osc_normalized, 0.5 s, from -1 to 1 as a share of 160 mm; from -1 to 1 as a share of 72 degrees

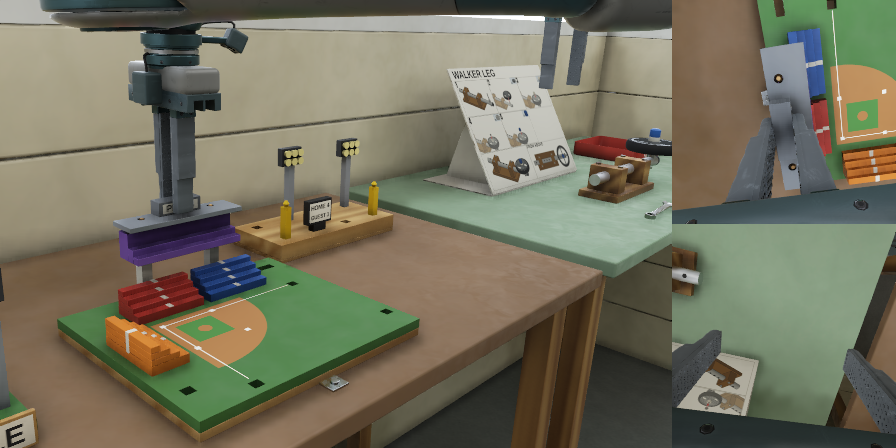R 472 -501 266, 0 0 -100, 0 100 0, 128. L 639 293 140, 0 0 -100, -100 10 0, 19. Base. Camera -19 803 367, 59 -75 -29, -78 -63 4

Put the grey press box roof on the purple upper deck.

[-0.001, -0.002, 0.000, 0.000, 0.000, 0.000, -1.00, -0.005, 0.000, -0.070, 0.000, 0.000, 0.000, 1.00, 0.000, 0.000, 0.000]
